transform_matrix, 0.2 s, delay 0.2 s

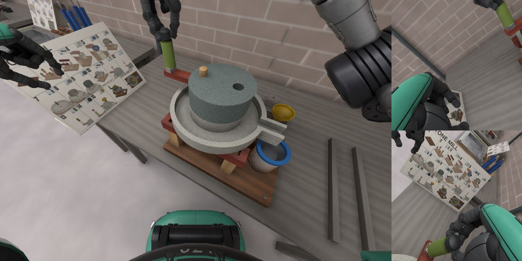R 527 65 352, 3 -4 -100, 54 84 -2, 9, tips 6 35 122, 28 62 127, 6 57 124, -10 43 56, -22 42 51. L 447 330 295, 23 -11 -97, -88 41 -26, 13, tips 15 -27 124, 15 -68 125, 7 -43 74, -10 -40 66, -22 -39 59. Base. Head 0 42. Camera 180 0 470, 57 0 -82, 0 -100 0
right matrix: -0.840 0.542 0.032 0.527 0.541 0.840 -0.043 0.065 -0.050 -0.019 -0.999 0.352; gripper: 0.009; thumb: 0.006 0.035 0.122; index: 0.028 0.062 0.127; middle: 0.006 0.057 0.124; ring: -0.010 0.043 0.056; little: -0.022 0.042 0.051
left matrix: -0.422 -0.876 0.234 0.447 -0.907 0.407 -0.109 0.330 0.000 -0.258 -0.966 0.295; gripper: 0.013; thumb: 0.015 -0.027 0.124; index: 0.015 -0.068 0.125; middle: 0.007 -0.043 0.074; ring: -0.010 -0.040 0.066; little: -0.022 -0.039 0.059
base: 0.000 0.000 0.000
head: -0.001 0.734

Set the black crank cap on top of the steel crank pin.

right matrix: -0.840 0.543 0.029 0.527 0.541 0.840 -0.047 0.067 -0.050 -0.024 -0.998 0.360; gripper: 0.029; thumb: 0.011 0.023 0.123; index: 0.026 0.075 0.125; middle: 0.006 0.072 0.125; ring: -0.010 0.041 0.060; little: -0.021 0.040 0.054
left matrix: -0.422 -0.876 0.233 0.448 -0.907 0.407 -0.109 0.330 0.000 -0.257 -0.966 0.295; gripper: 0.014; index: 0.015 -0.067 0.126; little: -0.021 -0.039 0.059
head: 0.002 0.734
